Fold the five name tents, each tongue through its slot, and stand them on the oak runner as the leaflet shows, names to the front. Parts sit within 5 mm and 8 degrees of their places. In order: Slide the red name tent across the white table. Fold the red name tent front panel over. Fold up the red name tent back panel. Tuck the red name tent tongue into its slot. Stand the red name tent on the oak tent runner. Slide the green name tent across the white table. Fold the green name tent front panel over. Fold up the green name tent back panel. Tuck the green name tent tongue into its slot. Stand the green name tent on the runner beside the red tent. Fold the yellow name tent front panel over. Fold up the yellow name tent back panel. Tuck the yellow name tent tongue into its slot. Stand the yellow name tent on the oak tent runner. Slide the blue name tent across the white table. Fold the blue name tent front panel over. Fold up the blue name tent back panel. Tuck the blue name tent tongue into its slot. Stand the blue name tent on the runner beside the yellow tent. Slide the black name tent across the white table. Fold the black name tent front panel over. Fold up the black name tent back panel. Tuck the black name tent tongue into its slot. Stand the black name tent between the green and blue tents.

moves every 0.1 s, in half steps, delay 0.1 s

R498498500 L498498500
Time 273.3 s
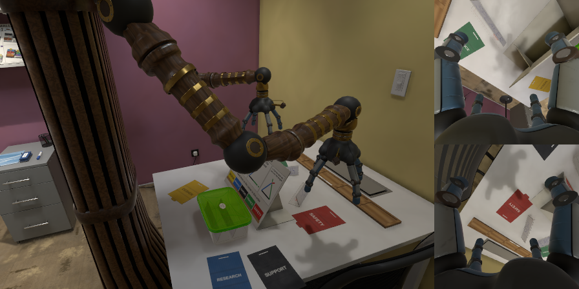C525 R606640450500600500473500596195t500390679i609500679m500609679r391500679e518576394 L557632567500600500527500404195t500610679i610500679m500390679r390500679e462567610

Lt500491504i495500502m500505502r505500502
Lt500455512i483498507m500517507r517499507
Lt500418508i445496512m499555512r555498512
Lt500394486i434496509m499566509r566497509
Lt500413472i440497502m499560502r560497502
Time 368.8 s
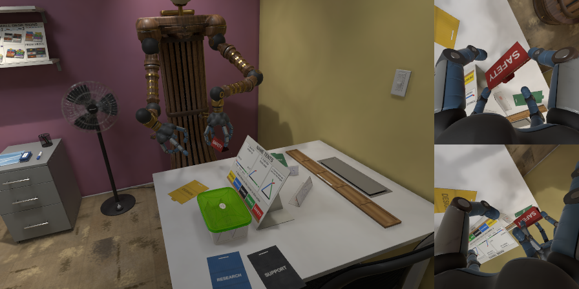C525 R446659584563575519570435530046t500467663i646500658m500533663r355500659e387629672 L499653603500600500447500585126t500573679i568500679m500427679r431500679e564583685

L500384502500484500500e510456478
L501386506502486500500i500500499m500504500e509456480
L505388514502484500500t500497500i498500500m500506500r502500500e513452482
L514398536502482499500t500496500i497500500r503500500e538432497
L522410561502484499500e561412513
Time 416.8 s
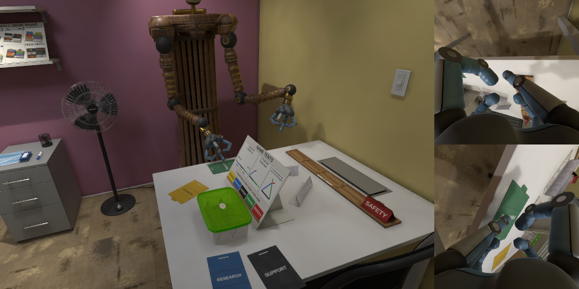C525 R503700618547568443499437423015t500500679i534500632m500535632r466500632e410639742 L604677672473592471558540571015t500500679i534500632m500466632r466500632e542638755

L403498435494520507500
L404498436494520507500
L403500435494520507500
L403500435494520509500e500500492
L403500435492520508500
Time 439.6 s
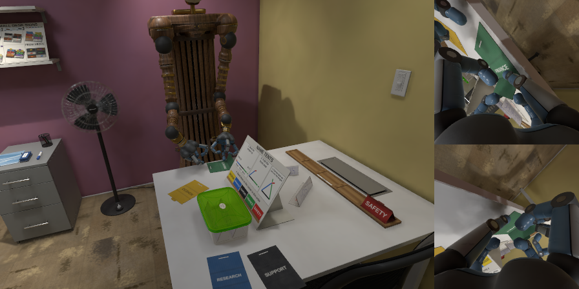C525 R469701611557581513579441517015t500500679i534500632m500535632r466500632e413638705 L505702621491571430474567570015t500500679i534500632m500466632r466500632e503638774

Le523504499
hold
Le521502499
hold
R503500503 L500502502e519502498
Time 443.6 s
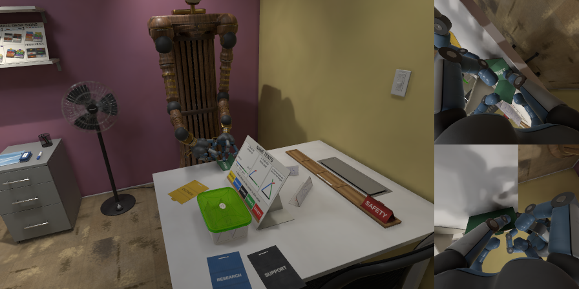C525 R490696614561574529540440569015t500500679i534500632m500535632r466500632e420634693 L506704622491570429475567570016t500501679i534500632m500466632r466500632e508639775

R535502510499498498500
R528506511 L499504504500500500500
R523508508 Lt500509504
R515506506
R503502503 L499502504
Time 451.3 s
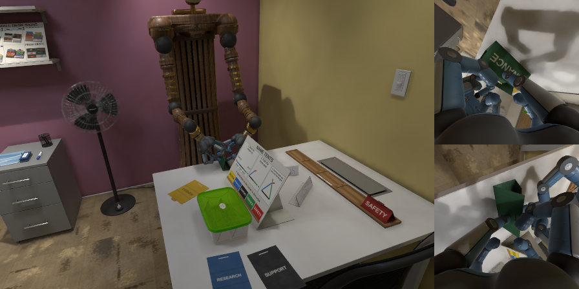C525 R498695606559580493561450438016t500499678i534500632m500535632r466500632e417638708 L512696609438575478574566517015t500500679i534500632m500466632r466500632e540632728

R502500500t500502499
hold
R500498502t500502499
Rt500501500
hold
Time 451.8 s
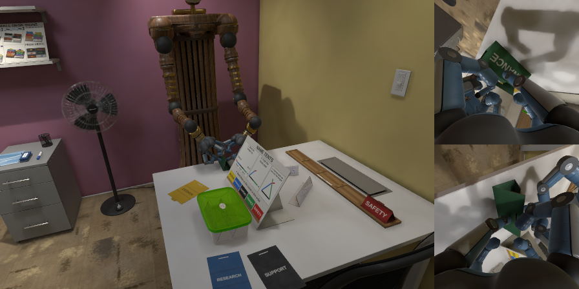C525 R498696606559580493561450438013t500502677i534500632m500535632r466500632e417638708 L512696609438575478574566517015t500500679i534500632m500466632r466500632e540632728

R501500502
R503502503t500498501
R503502503 Lt500500499
R504500501t500497502
R502500500
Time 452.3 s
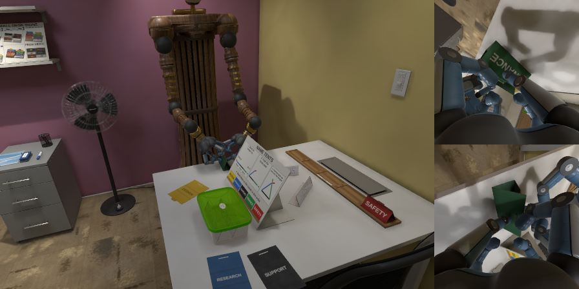C525 R499696606559580493561450438014t500501678i534500632m500535632r466500632e418638708 L512696609438575478574566517015t500500679i534500632m500466632r466500632e540632728

R501502502
R503502503 Lt500499499
R503502503
R501502502 L498500500
R501502502 Lt500499500
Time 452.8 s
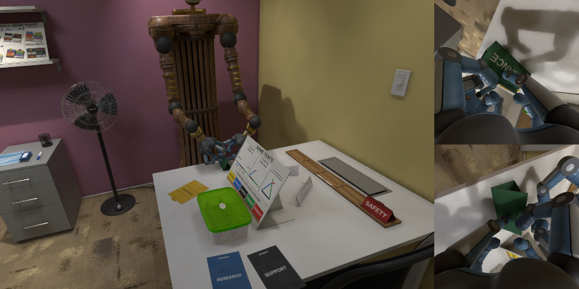C525 R500697606559580493561450438015t500500679i534500632m500535632r466500632e418638708 L512696609438575478574565517015t500500678i534500632m500466632r466500632e540632727

R503502503 L496500501
Lt500499500
hold
R496496501 L500498502t500500501
R488490499 L505494503
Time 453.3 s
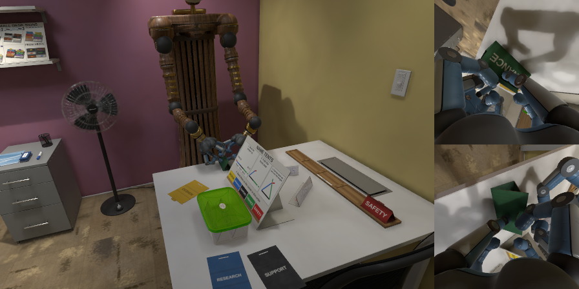C525 R500697606559580493561450438015t500500679i534500632m500535632r466500632e418638708 L512696609438575478574565517014t500499678i534500632m500466632r466500632e540632727

R476486496 L517488506t500501501
R466486494 L529486509
R453498491t500501499 L543496510
R441512490 L556512514
R453512491 L547514511
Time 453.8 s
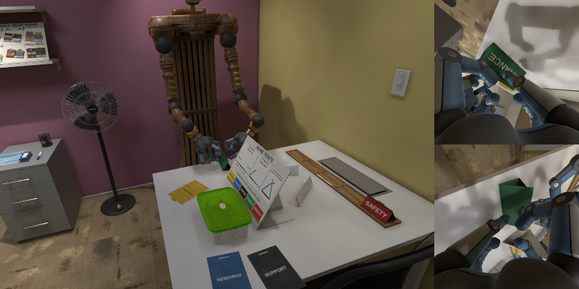C525 R490696605559580493561450438015t500500679i534500632m500535632r466500632e415638709 L520695611438575478574566517015t500500679i534500632m500466632r466500632e542632728

R480506497 L521506505
L503500503
hold
hold
R500482502 L500482502
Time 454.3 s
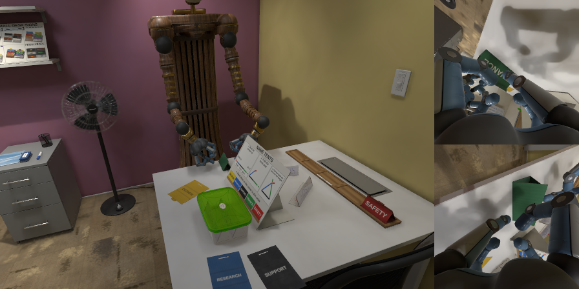C525 R486697604560580493560450438015t500500678i534500632m500535632r466500632e415638709 L525697612438575478574566517015t500500679i534500632m500466632r466500632e543631728

R500456502 L500458502
R505444503501506506500 L511442507
R517446506502516519500 L528438513
R531458508503524530500 L553442521
R539474509506528536500 L577452529
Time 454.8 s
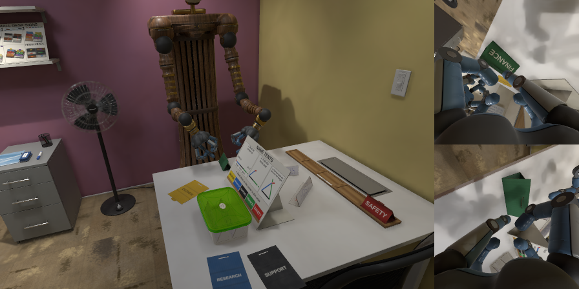C525 R489685604548587488559458431015t500500678i534500632m500535632r466500632e417638709 L531682614439576477574565517015t500500679i534500632m500466632r466500632e544632730

R541486510505532538500 L590458534
R539488508505532540500 L592458537
R539486508505532540500 L590456536
R539486508505532540500r499500500 L590456536
R539488509505532540500 L566468526
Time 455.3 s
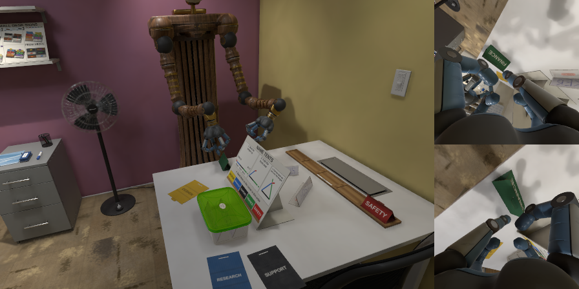C525 R498683606513598485547480414015t500500678i534500632m500535632r466500632e427635701 L554672622438575477574566517015t500500679i534500632m500466632r466500632e550631731

R537486509505532540500 L528486511
R537488507507532541500e594448443 L503496503
R538488505507530541500 L498498501
R527488507503522530500
R511492505
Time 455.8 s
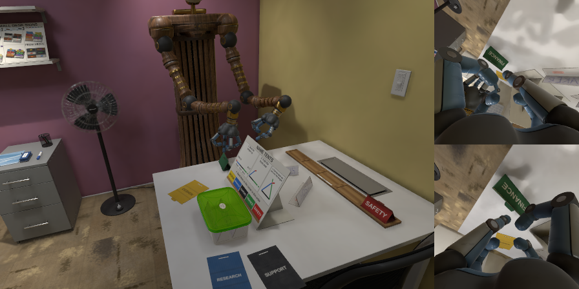C525 R508680608470595493522500402015t500500678i534500632m500535632r465500632e452621684 L561669625438575478574566517015t500500679i534500632m500466632r466500632e553630731

hold
hold
R496498501500500500500
hold
R500500500
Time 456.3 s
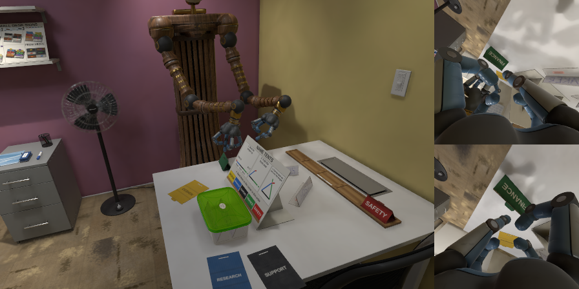C525 R508679608469595493521500402015t500500678i534500632m500535632r465500632e453621684 L561669625438575478574566517015t500500679i534500632m500466632r466500632e553630731

L498500500
hold
hold
hold
Rt500492504i502500507m500501506r499500506
Rt500465511i514500528m500513527r487500527
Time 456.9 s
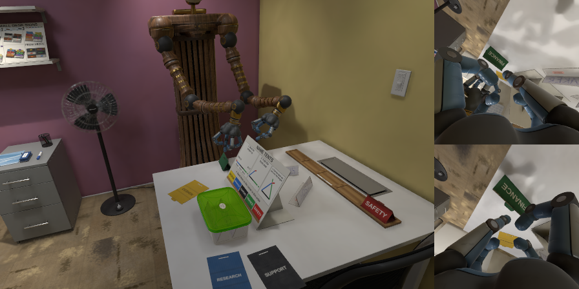C525 R508679608469595493521500402017t500498679i534500633m500535634r465500634e453621684 L561669625438575478574566517015t500500679i534500632m500466632r466500632e553630731

Rt500427510i544500544m500543544r457500544
Rt500415500i563500537m500562537r438500537
Rt500434490i557500516m500557516r443500516
Rt500466491
Rt500483493i514499498m500514498r486500498
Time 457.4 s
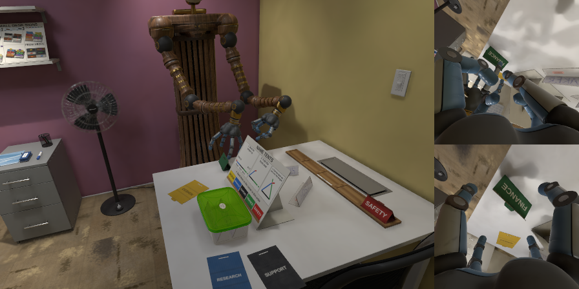C525 R508679608469595493521500402187t500398682i605501680m500604679r395500680e453621684 L561669625438575478574566517015t500500679i534500632m500466632r466500632e553630731

hold
R498498501i502500500
Rt500499500m500501500
Rt500501500i499500500m500499500r501500500
R498506501t500511500i494500500m500493500r507500500
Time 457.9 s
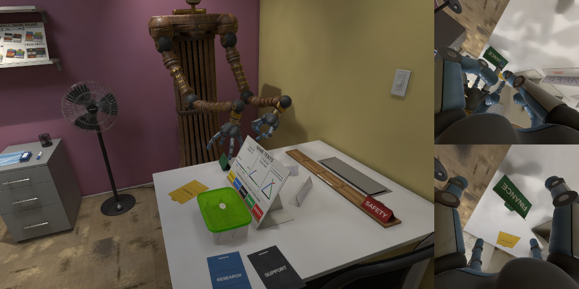C525 R508679608469595493521500402195t500390679i609500679m500609679r391500679e453621684 L561669625438575478574566517015t500500679i534500632m500466632r466500632e553630731

R498518501t500513500i488500500m500487500r512500500
R496526501t500510500i489500500m500488500r512500500
R496526501500500498500t500506500i489500500m500488500r511500500
R496524501t500505500i489500500m500488500r511500500
R498522501t500505500i489500500m500488500r512500500
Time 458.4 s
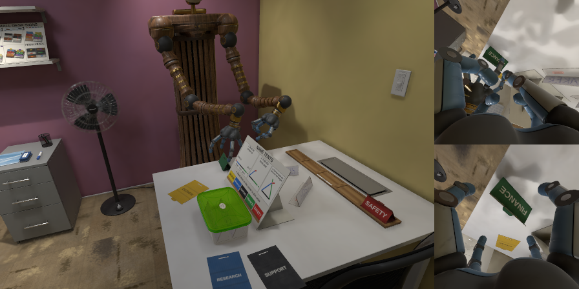C525 R507686608470595494521500402164t500406679i592500679m500590679r409500679e452621684 L561669625438575478574566517015t500500679i534500632m500466632r466500632e553630731

R498520501t500506500i489500500m500495500r510500500
R498516500t500507500i496500500m500495500r505500500
R498514501t500508500i496500500r503500500
R498512501t500499500i496500500m500495500r505500500
R498512501t500507501i482500500m500483500r517500500
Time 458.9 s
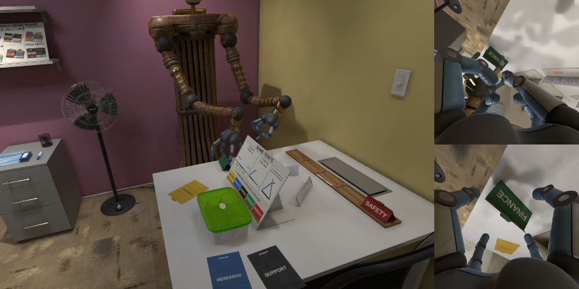C525 R507691608470595493521500402146t500415679i581500679m500581679r420500679e452621684 L561669625438575478574566517015t500500679i534500632m500466632r466500632e553630731

R498512501t500503500i499500500m500499500r499500500
R498512501t500508500i495500500m500496500r503500500
R498512501t500500499i508500500m500508500r492500500
R498508501
hold
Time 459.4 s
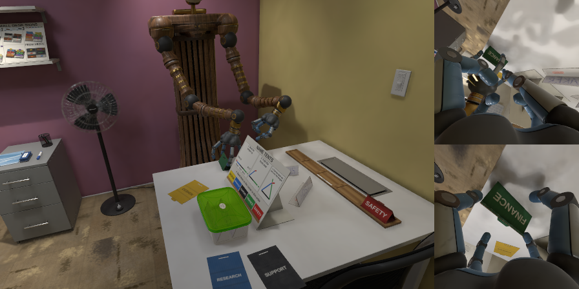C525 R507695608470595493521500402139t500420679i578500679m500579679r421500679e452621684 L561669625438575478574566517015t500500679i534500632m500466632r466500632e553630731

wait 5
R496498501
hold
hold
Rt500502500
Rt500507500i495500500m500495500r504500500
Rt500506500i491500500
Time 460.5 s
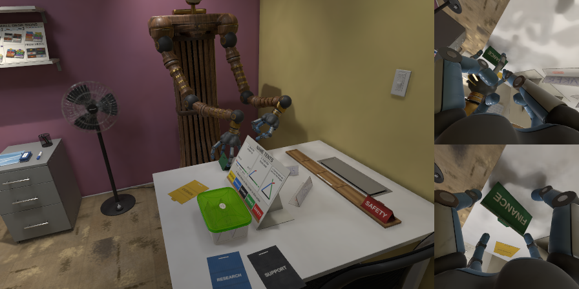C525 R507695608470595493521500402140t500420679i580500679m500580679r420500679e452621684 L561669625438575478574566517015t500500679i534500632m500466632r466500632e553630731

Ri496500500m500495500r504500500
Rt500504500i496500500m500495500r504500500
Ri497500500r504500500
Rt500499500i500500499m500499500r500500499
Rt500502500i496500500m500495500r504500500
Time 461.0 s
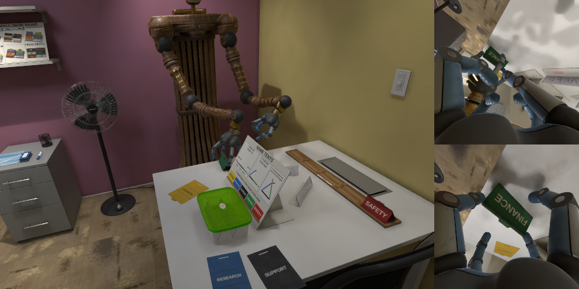C525 R507695608470595493521500402128t500427679i572500679m500574679r426500679e452621684 L561669625438575478574566517015t500500679i534500632m500466632r466500632e553630731

Rt500503500i496500500m500494500r504500500
Rt500505500i495500500m500493500r505500500
Rt500505500i496500500r504500500
Rt500506500i496500500m500493500r504500500
Rt500505500i498500500m500494500r502500500
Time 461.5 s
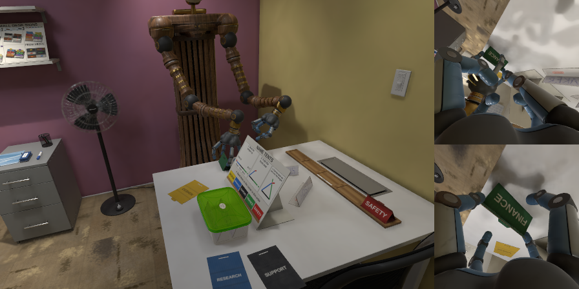C525 R507695608470595493521500402125t500428679i567500679m500572679r432500679e452621684 L561669625438575478574566517015t500500679i534500632m500466632r466500632e553630731

Rt500503500i501500500m500495500r499500500
Rm500496500r498500500
Rt500502500i503500500r497500500
Rm500497500
Ri502500500r498500500
R498480501 L493508529
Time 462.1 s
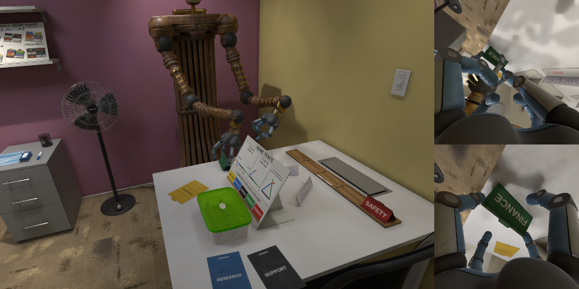C525 R507695608470595493521500402126t500427679i569500679m500573679r430500679e452621684 L561669625438575478574566517015t500500679i534500632m500466632r466500632e553630731

R498454501i499500500m500495500r501500500 L484524572
R497436503500490500500t500504500i498500500m500494500r502500500 L477534602
R497432505500476500500i497500499m500493499r503500499 L474536607
R490448514500464500500 L474538605
R481472528500454500500i500500499m500495499r500499500 L475538603
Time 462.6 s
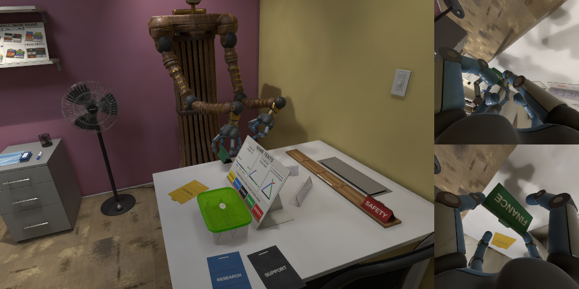C525 R507680609472595488538499407125t500427679i566500678m500572679r432500678e448624687 L556678650438575477574566517015t500500679i534500632m500466632r466500632e538638750

R474488539500448502500t500503500i502500501m500496500r498500501 L475538603
R473494545500446502500i503500501m500497500r497500501 L474538605
R470498546500446502500t500502499 L476540605
R470500548500448502500m500497500 L477538603
R470502548500448502500t500503500m500496500 L482528576
